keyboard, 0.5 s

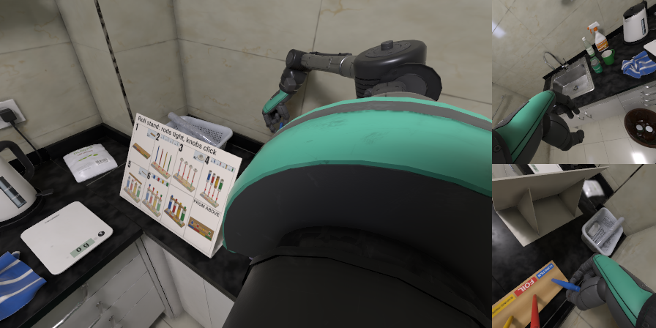R 121 411 685, 33 94 -11, -89 35 28, 3, tips 14 33 124, 16 59 125, 7 44 65, -9 41 58, -21 40 52. L -470 252 -184, 1 100 -1, 95 -1 -32, 30, tips 15 -24 125, 24 -69 126, 6 -69 126, -10 -41 66, -21 -39 59. Base. Head -63 38. Camera 1433, 2 63 78, 100 -2 0

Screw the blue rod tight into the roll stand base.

R> d1 w1 e60 x3 thumb 1 1 0 middle 0 1 -1 ring -1 0 -1 little 0 1 -1 L> x1
